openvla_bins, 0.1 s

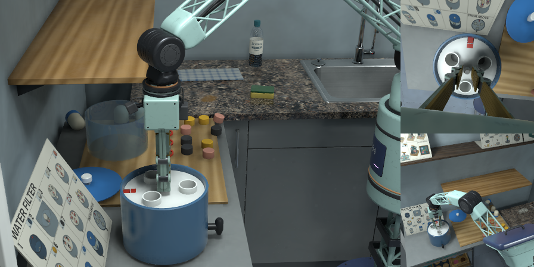R -91 114 1493, -1 89 45, -2 -45 89, 29. Camera 946, 0 -90 -45

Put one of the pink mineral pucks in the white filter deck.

132 119 128 128 128 128 42
